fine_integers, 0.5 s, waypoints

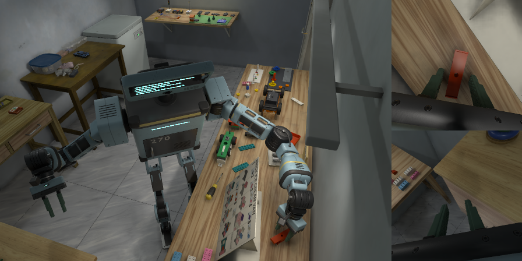R 373 -493 255, 67 15 -72, 22 -98 0, 32. L 612 344 52, 4 -21 -98, -98 -19 0, 49. Base. Camera 1099 -129 1127, -74 19 -64, 28 96 -4
37270,-49266,25514,-28256,-3098,-11333,3244,61159,34391,5240,23080,-19073,2480,4901,0,0,0

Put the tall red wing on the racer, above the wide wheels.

37272,-49254,25522,-28256,-3098,-11333,3244,61269,34333,3531,23060,-19114,2554,4901,4,-1,0
